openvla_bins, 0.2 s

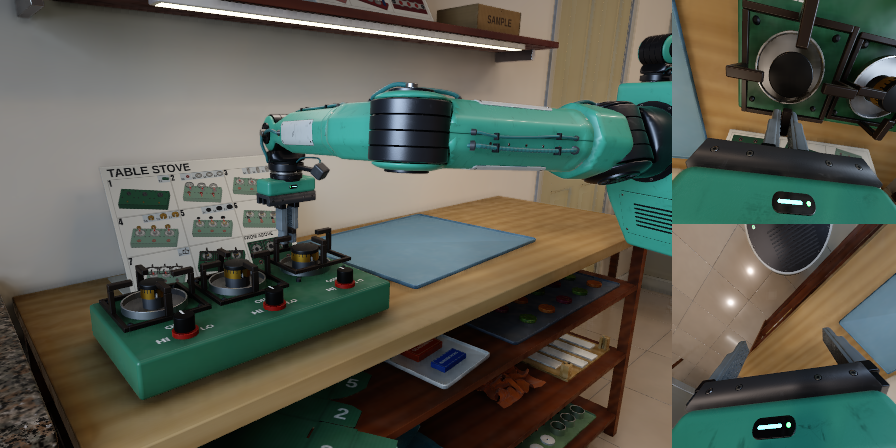R 775 -212 1204, 0 97 24, -100 2 -7, 110. L -99 26 984, -1 97 24, -77 15 -62, 11. Base. Camera 381, 0 -97 -24

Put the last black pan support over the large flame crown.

128 128 128 128 128 128 255 129 128 129 128 128 128 0 128 128 128
